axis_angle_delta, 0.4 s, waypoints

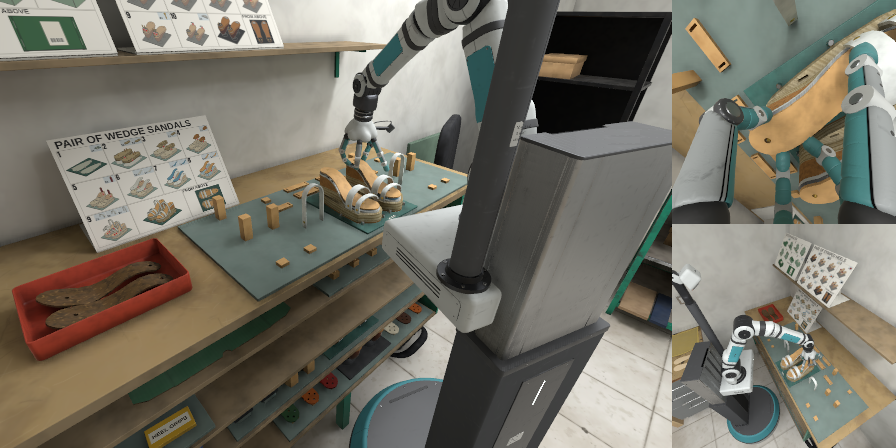R 604 63 127, 15 1 -99, -42 91 -5, 47, tips 0 -35 147, 100 -33 140, 19 25 146, -18 23 147, -89 -29 145. Base. Camera -402 577 543, 79 -35 -51, -39 -92 2

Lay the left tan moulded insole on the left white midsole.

position: 0.0 0.0 -0.1; rotation: 0.73 -0.46 0.52 0.1; gripper: 5.4; thumb: 0.0 -0.9 0.1; index: 0.3 -0.1 -0.2; middle: 0.2 0.3 -0.1; ring: -0.2 0.3 -0.1; little: 0.3 0.1 0.1
